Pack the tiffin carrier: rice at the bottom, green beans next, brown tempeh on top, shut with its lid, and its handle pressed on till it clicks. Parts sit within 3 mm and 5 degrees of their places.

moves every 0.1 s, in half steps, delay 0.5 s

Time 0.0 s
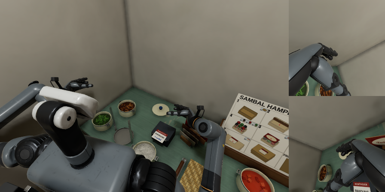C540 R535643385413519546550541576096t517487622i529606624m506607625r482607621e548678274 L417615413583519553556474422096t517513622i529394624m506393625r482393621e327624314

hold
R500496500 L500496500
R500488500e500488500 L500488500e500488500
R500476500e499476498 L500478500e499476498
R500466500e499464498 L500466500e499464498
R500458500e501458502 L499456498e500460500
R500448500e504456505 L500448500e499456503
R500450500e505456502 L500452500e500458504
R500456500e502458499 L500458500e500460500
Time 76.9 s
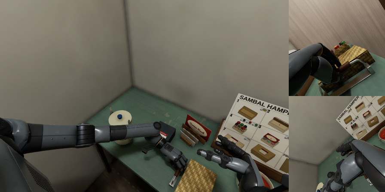C540 R547597303438519576575541552096t517487622i529606623m506607625r482607621e517633196 L538693328541583461436556552016t517470624i525438625m506438625r486439621e433626334

hold
hold
L500488500
L499474503500498500500
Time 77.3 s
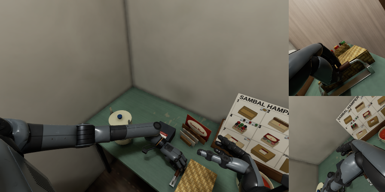C540 R547597303438519576575541552096t517487622i529606623m506607625r482607621e517633196 L538694328541583461436556552012t517467623i525438624m506439625r486440621e433626334

L499460503
L497446503
L497428508503498503500e459490538
L496416512505496507500t504467485i499518493r501507497e457480549
L494406522508492510500e458468556
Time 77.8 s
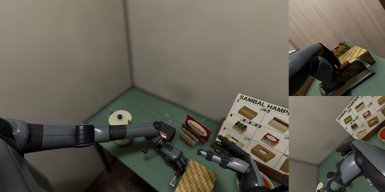C540 R547597303438519576575541552096t517487622i529606623m506607625r482607621e517633196 L538691329541583462435556552011t517466623i525438624m506439625r486441621e430626335

L487400531512488515500
L480400540514482518500
L474408549513476521500
L466416556509472518500
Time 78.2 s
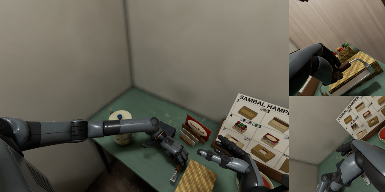C540 R547597303437519576575541552096t517487622i529606623m506607625r482607621e517633196 L537676330539585465433553552011t517466623i525438624m506439625r486441621e422624343

L458426562505468513500
L449438566500464506500
L440450567500462500500
L435460563499464496500
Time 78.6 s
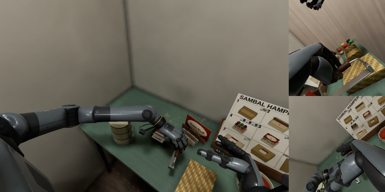C540 R547597303437519576575541552096t517487622i529606623m506607625r482607621e517633196 L533655340531593479420538547011t517467623i525438624m506439625r486441621e412613356

L435466558497464493500
L435474554497464488500
L434480550499464487500
L432484546501466487500
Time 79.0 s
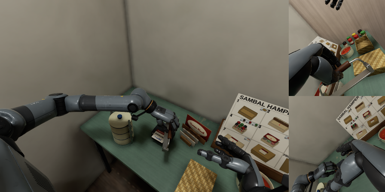C540 R547597303437519576575541552096t517487622i529606623m506607625r482607621e517633196 L522641355530595489408532524011t517467623i525438624m506439625r486441621e397606362

L433488542500466485500
L433492537501466487500
L432494536504464488500
L431496532504464488500
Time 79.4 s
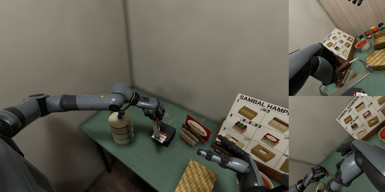C540 R547597303437519576575541552096t517487622i529606623m506607625r482607621e517633196 L507635367540592498408539498011t517467623i525438624m506439625r486442621e378606358

L429498528504464490500
L429498526503462492500
L425500523502462495500
L426502519503466497500
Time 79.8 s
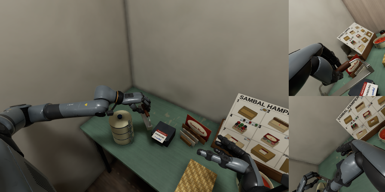C540 R546597303437519576575541552096t517487622i529606623m506607625r482607621e517633196 L492632376548587511417549475011t517467623i525438624m506439625r486442621e363614346

L426502514502468499500
L433504510500474500500
L444504505500478500500
L460502503501484502500
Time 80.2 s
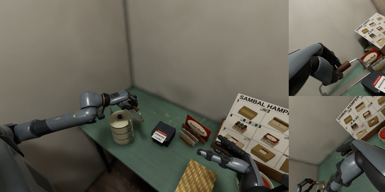C540 R547597303437519576575541552096t517487622i529606623m506607625r482607621e517633196 L476631382549583526430555455011t517467623i525438624m506439625r486442621e355624327

L475502503499490503500
L488502503
L496502501500498500500m500512494
hold
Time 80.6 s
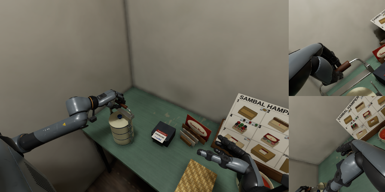C540 R546597303437519576575541552096t517487622i529606623m506607625r482607621e517633196 L461631385543582537441557442011t517467623i525438624m506439625r486442621e351628312

hold
hold
hold
hold
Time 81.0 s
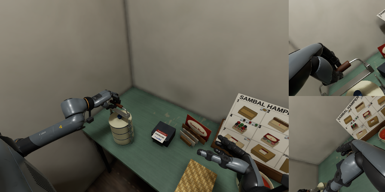C540 R547597303438519576575541552096t517487622i529606623m506607625r482607621e517633196 L458631385541583538443556440011t517467623i525438624m506440625r486442621e350629309

L502502499
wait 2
L499498498
Lt503468486
L500498500500502500500
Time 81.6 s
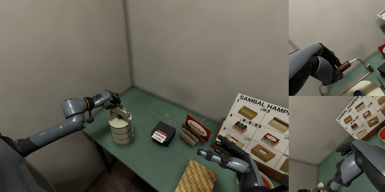C540 R547597303438519576575541552096t517487622i529606623m506607625r482607621e517633196 L458631385541583538444556439011t517467624i525438624m506440624r486442621e351629309

L501500502503506501500
L503502501503508501500
L502508499503510501500
L502512499503508501500
L500510500
L500506500
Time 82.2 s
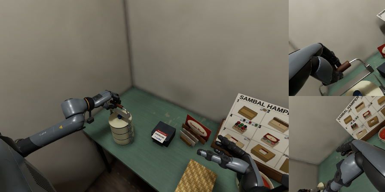C540 R547597303438519576575541552096t517487622i529606623m506607625r482607621e517633196 L458631385542583538442556441011t517467624i525438624m506440624r486442621e350628309

hold
hold
hold
L500500500
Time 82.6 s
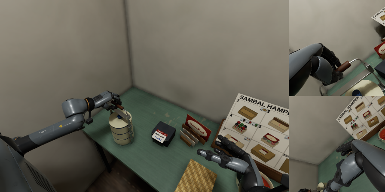C540 R547597303438519576575541552096t517487622i529606623m506607625r482607621e517633196 L459633385543582537439557445011t517467624i525438624m506440624r486442621e348627310

L499504498
L499506498
L500506500
L500506500
L500506500
L500508500
